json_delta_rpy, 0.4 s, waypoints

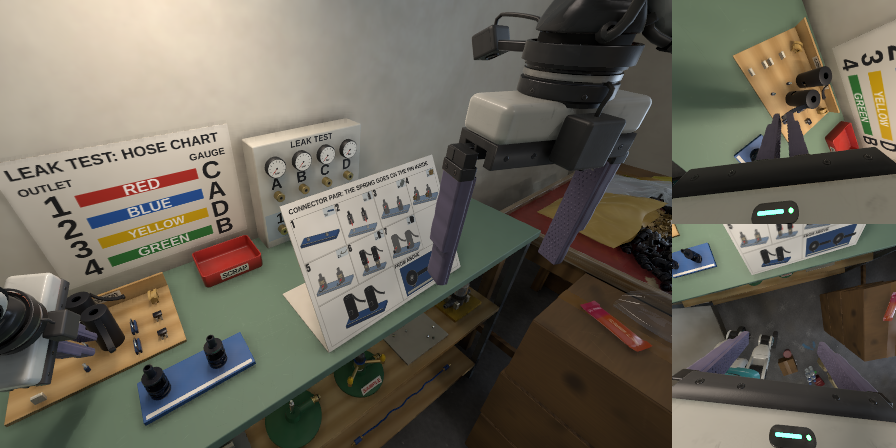R 364 -248 339, 0 0 -100, 0 -100 0, 128. L 549 304 112, 49 10 -87, 87 -2 49, 12. Base. Camera 156 -21 558, 80 -19 -56, -23 -97 0

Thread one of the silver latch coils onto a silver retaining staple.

{"left": {"position": {"x": 14.4, "y": 38.4, "z": -7.1}, "rotation": {"roll": -20.4, "pitch": 7.1, "yaw": 12.7}}}
